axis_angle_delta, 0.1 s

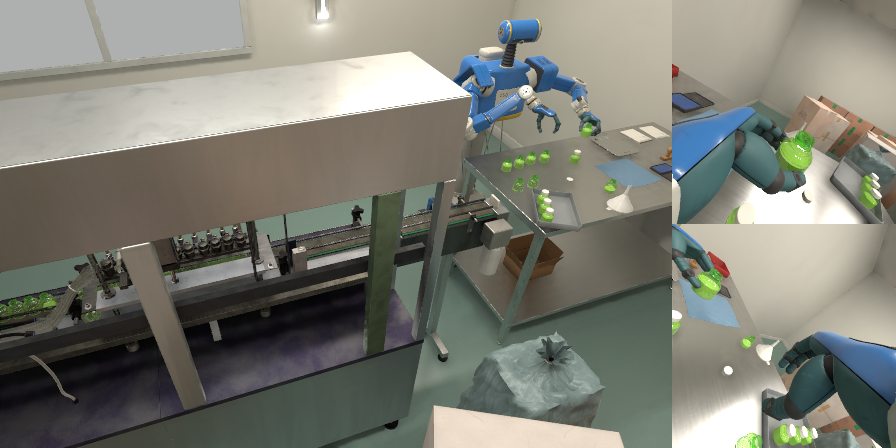R 536 -51 1163, 29 10 -95, 77 56 29, 52, tips 15 13 124, 21 80 125, 4 80 125. L 519 237 1101, 53 -78 -34, -83 -56 0, 42, tips 16 -16 124, 22 -73 125, 5 -73 125. Base. Camera 2154 -1718 2236, -73 25 -63, 32 95 0

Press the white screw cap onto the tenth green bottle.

right position: 2.6 3.3 -3.3; rotation: -0.07 0.94 0.34 2.9; gripper: 5.2; thumb: 0.0 0.0 0.0; index: 0.0 0.0 0.0; middle: 0.0 0.0 0.0
left position: 0.0 0.1 0.0; rotation: -0.04 -0.92 -0.39 0.1; gripper: 2.7; thumb: 0.3 -3.1 -0.8; index: -0.1 2.4 -0.7; middle: -0.1 0.8 -0.2
